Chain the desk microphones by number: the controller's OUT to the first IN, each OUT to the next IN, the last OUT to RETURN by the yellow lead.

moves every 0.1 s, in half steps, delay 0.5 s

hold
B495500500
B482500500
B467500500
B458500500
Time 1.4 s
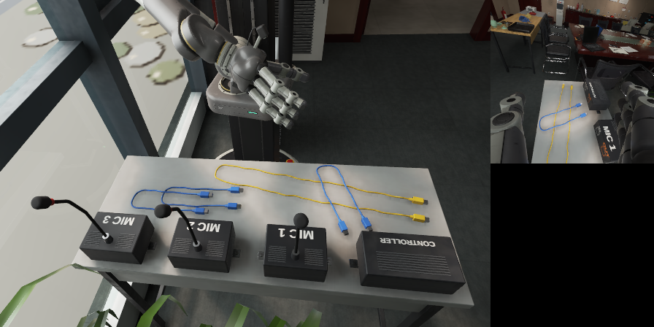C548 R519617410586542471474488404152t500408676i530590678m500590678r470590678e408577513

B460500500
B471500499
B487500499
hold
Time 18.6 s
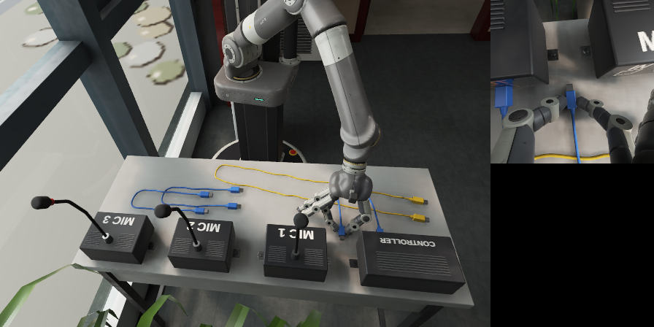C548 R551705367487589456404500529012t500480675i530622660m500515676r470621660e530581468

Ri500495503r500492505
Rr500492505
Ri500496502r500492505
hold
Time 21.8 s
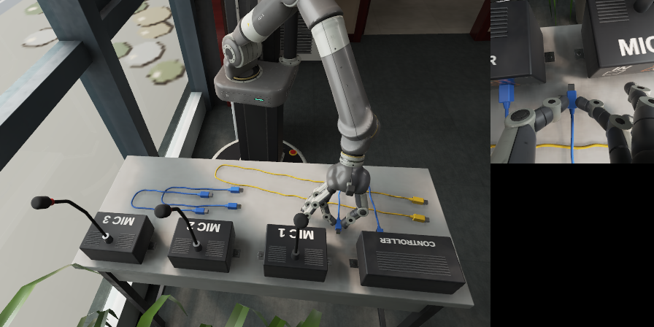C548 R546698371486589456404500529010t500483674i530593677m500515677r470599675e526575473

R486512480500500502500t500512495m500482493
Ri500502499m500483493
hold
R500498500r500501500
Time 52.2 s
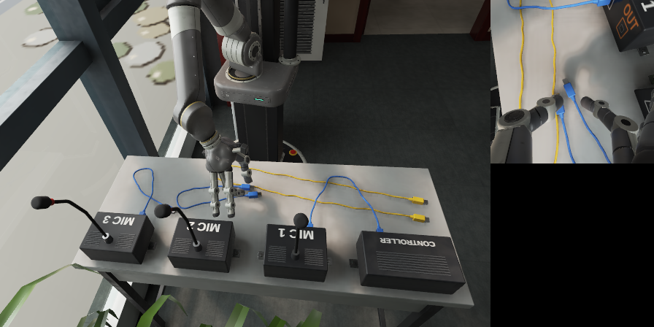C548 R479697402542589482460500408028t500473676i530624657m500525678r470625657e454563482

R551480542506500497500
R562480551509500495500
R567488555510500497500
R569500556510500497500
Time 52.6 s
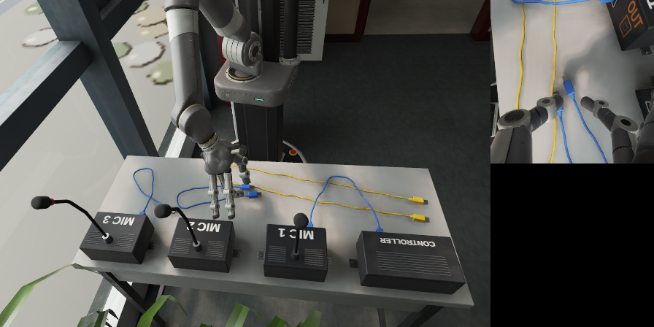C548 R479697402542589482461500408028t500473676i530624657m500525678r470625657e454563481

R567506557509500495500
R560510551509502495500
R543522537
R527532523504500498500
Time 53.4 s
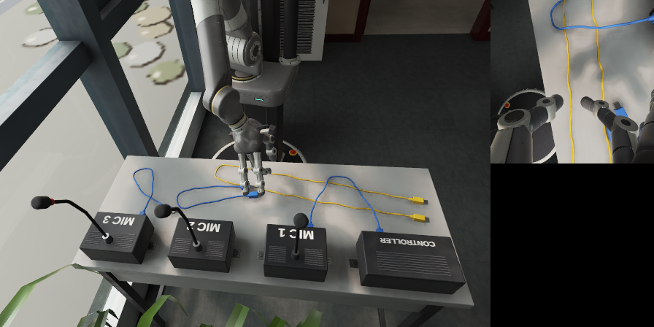C548 R504695424546588492460513409028t500473676i530624657m500525678r470624657e466556490

R508504485
R515504474
R519504470
R519502472r500497502
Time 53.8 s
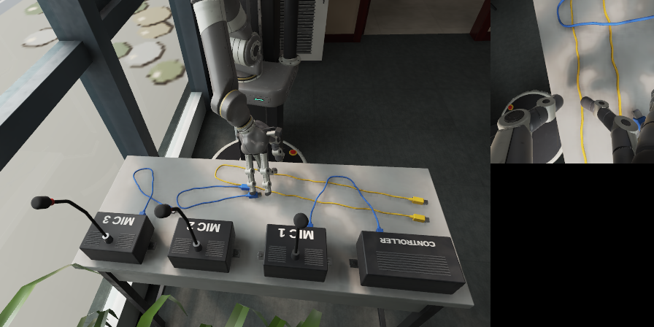C548 R507700426546588492460513409028t500473676i530624657m500525678r470625656e464557487

R512496482502498498500r500496503
R505490493r500496504
R502480500r500498502
R498472498500498500500r500499501
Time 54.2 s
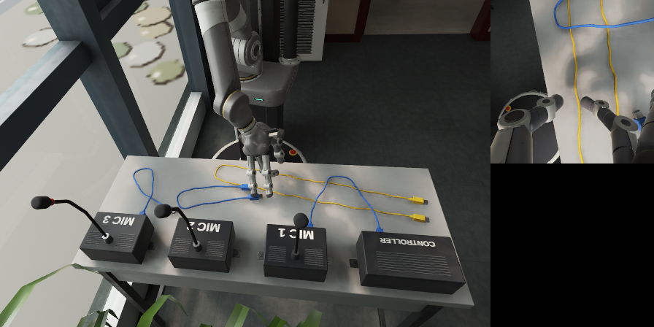C548 R509700424546589492459512409028t500473676i530624657m500525678r470626655e465558485

R489470489487498506500r500501500
R477476474477500509500
R452488453483504508500
R431500429494508503500
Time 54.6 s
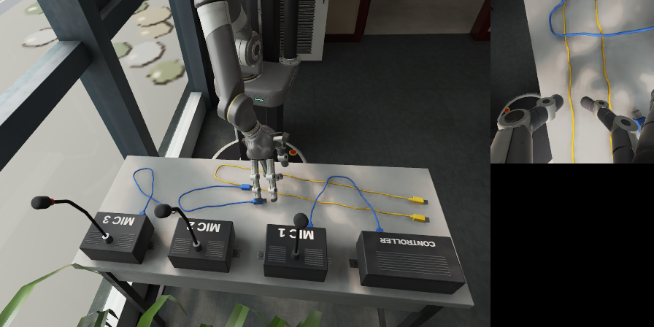C548 R511699420546589492460513409028t500473676i530624657m500525678r470625657e466559483

R420506419498510500500
R425506424500510502500r500501499
R445514444500508502500
R466522464500506502500
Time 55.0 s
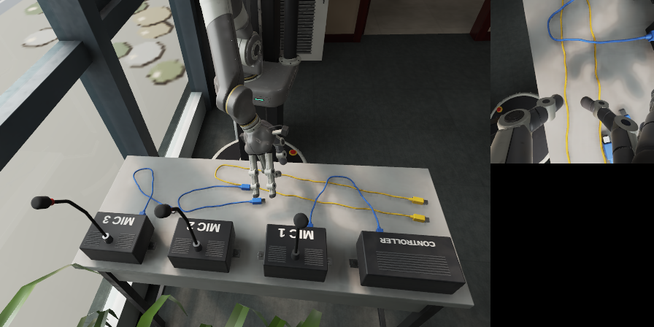C548 R509693417543589484460503408028t500473676i530624657m500525678r470625657e468556490

R484516484498504500500r500502498
R496504496
hold
hold
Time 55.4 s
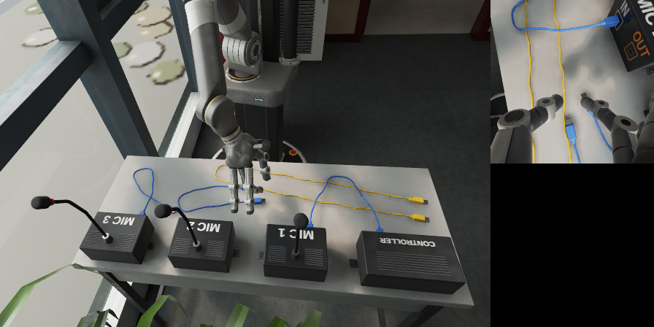C548 R493694401540589480454500411028t500473676i530624657m500525678r470623658e462560483

Ri500494505r500499501
Ri500484512r500496503
Ri500484512
Ri500483511r500495504
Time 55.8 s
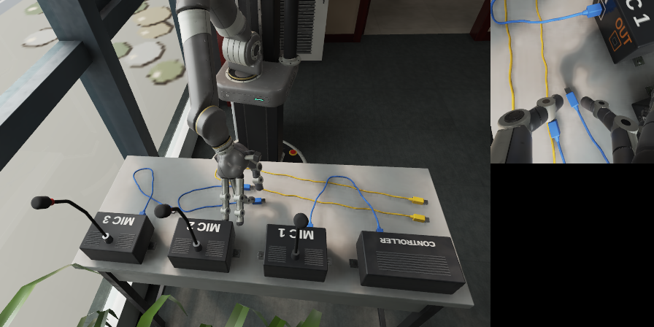C548 R488697396540589478452500412028t500473676i530624657m500525678r470623659e459563478

Ri500483509r500494504
Ri500486507
Ri500491504
Ri500496502
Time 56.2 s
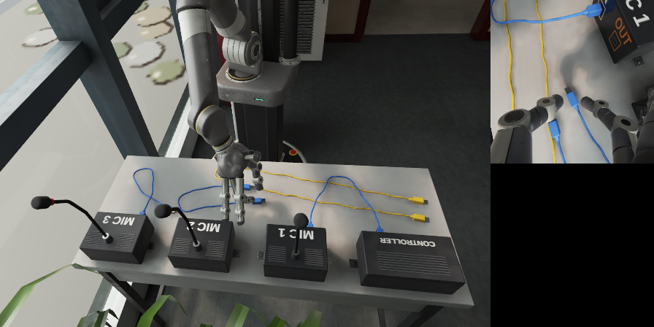C548 R488697396539589478452500412028t500473676i530615665m500525678r470620661e459563479

hold
hold
R497520494500492500500
R493538491502484500500
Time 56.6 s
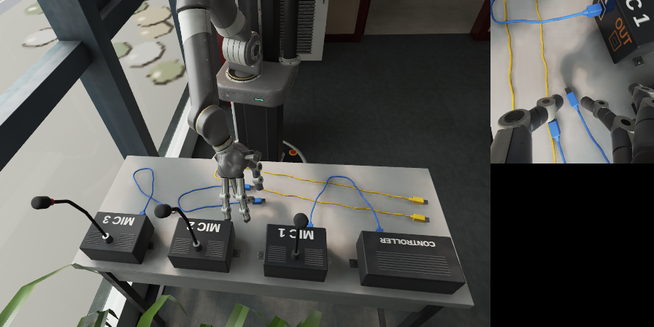C548 R488697396539589478452500412028t500473676i530597675m500525678r470614665e459563479

R493540493502488500500
R498528498
R500514500
hold
hold
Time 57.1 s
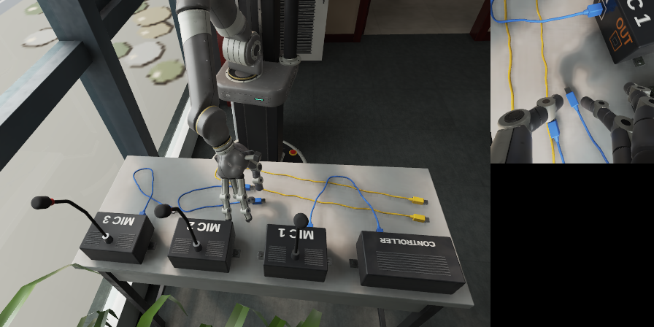C548 R488698396540589479454500411028t500473676i530593677m500525678r470613666e458564477

hold
Rt500507500i500531480m500492500r500512491
Rt500511500m500489500
Rt500508500i500525483m500494500
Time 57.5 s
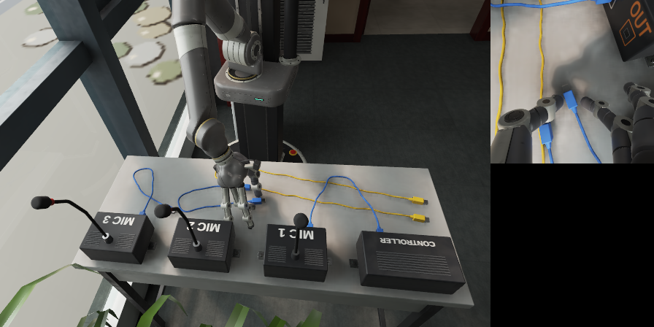C548 R488705395541589482459501409028t500473675i530593677m500525678r470613666e455568472

Rt500508498i500506495m500489496r500502498
R498504496t500517493i500495504m500474487r500499500
Rt500527486i500493506m500461476r500495504
Rt500528485i500492506m500461476r500492506
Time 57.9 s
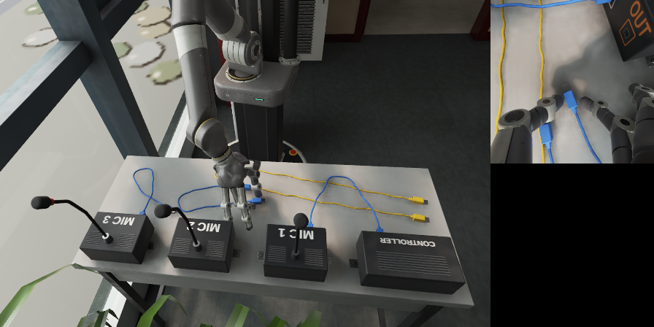C548 R488705395541589482458501409023t500475676i530609669m500521678r470619662e455568472

Rt500529485i500492506m500461477r500492506
Rt500528486i500492506r500492506
Ri500492505r500492505
Ri500492505r500492505
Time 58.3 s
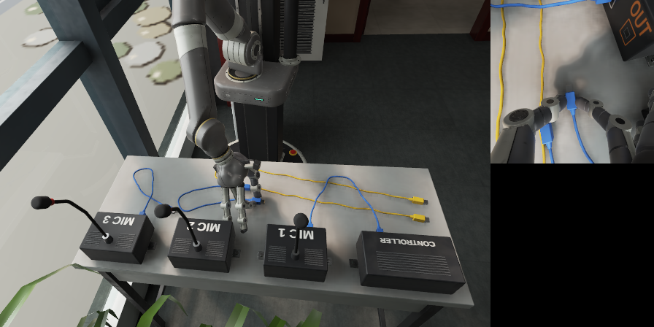C548 R488705395541589482458501409012t500479675i530620661m500514676r470620661e455568472

Ri500492505r500492505
Ri500492505r500492505
R502500504
R505494507r500492505
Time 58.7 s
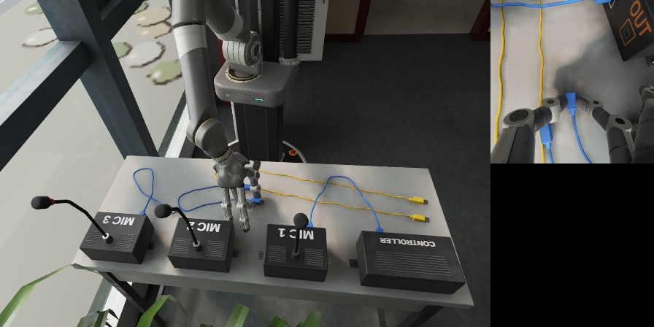C548 R487705395541589482458501409010t500481675i530611668m500514676r470612667e455568472

R506482517
R507466525t500528486r500493504
R501456524500508500500t500526487i500499500m500464480
R488458518502524500500t500521491i500498501m500471486r500495502
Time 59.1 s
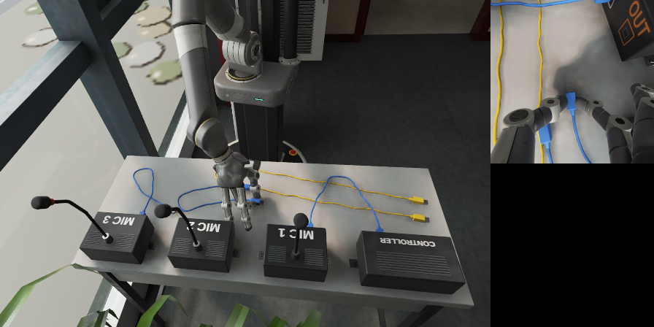C548 R487705394541589481458500409010t500481675i530601674m500514676r470609669e455568472

R477468507502540500500t500516494i500496502m500478491r500494503
R470480497502548498500m500479491r500496502
R467490492502552498500t500519492i500499500m500474488r500497501
R467494490502552500500t500522490m500470485r500499500
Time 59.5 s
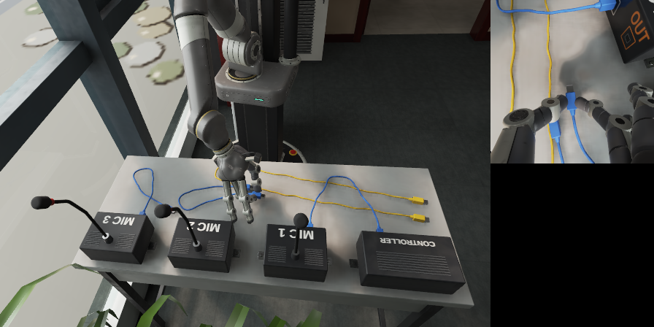C548 R488699398541589481458500409010t500481675i530599675m500514676r470601674e457565476

R467496490502552500500t500525488m500466481
R467498490502552498500t500527486i500499500m500462478
R467502490502552498500t500528486m500460477
R468504488502552500500
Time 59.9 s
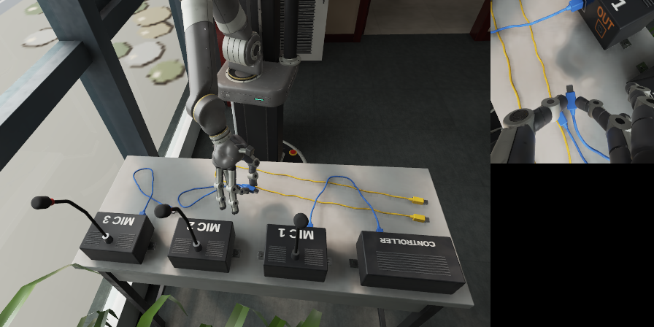C548 R483693399534589470432501427011t500480675i530595677m500515677r470595677e463559485

R470506485500552500500
R472510481500552500500
R477514478502550500500
R487514475500546500500e547510470
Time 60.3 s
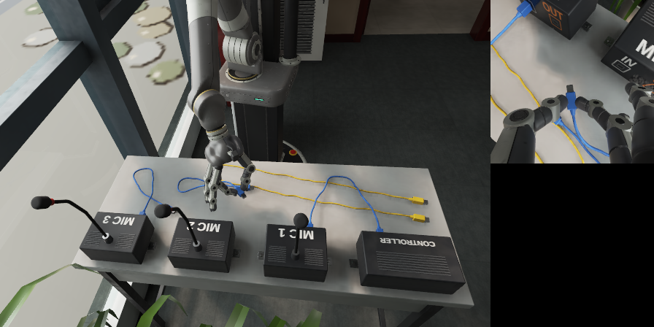C548 R474693396519590460407504464010t500481675i530595676m500515676r470594677e468556488

R491512475500542500500e549512470
R492512479500534500500
R498510482500526500500
R501506490500516502500
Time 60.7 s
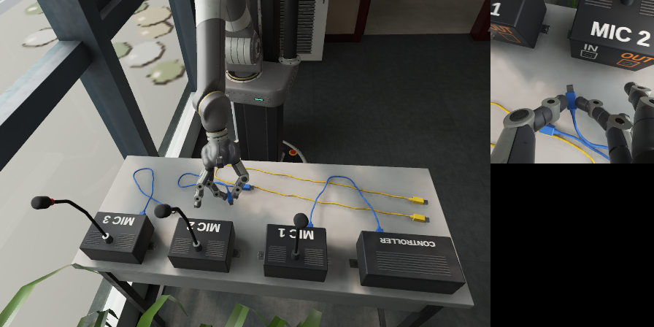C548 R468695393506590457400505498010t500481675i530594676m500515676r470595677e474556486

hold
Rt500526487m500463480r500499500
Rt500521490i500497501m500470485r500496501
R500500500t500516494i500494502m500478491r500494502
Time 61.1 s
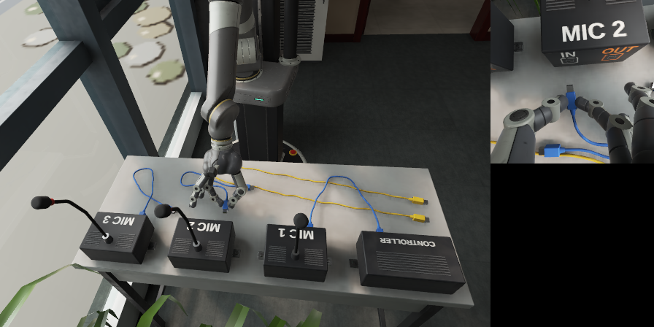C548 R466698387493590457405507529010t500481675i530594676m500515676r470595677e486560479

R497500490498500502500t500512495i500496501m500483493r500497501
R493498479498500504500i500501500r500501500
R495498470500500504500r500503499
R495500470
